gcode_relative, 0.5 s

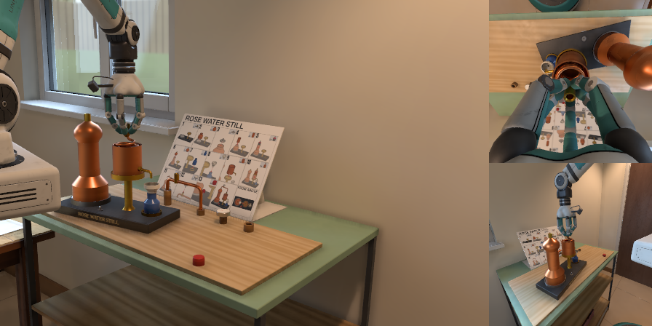R 477 290 272, 0 -3 -100, 67 75 -2, 13, tips 0 -15 147, 13 -4 147, 8 11 146, -9 12 147, -15 -5 147. Base. Camera -105 -936 492, 62 75 -23, 78 -63 3

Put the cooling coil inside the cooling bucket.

G91 G1 X-0.1 Y-0.3 Z-17.8 A0.0 B0.0 C0.0 S6.6
M100 (thumb) 0.0 -13.8 8.0
M100 (index) 18.0 -5.2 12.0
M100 (middle) 10.9 11.0 9.2
M100 (ring) -11.2 14.8 11.9
M100 (little) -18.9 -4.3 12.0
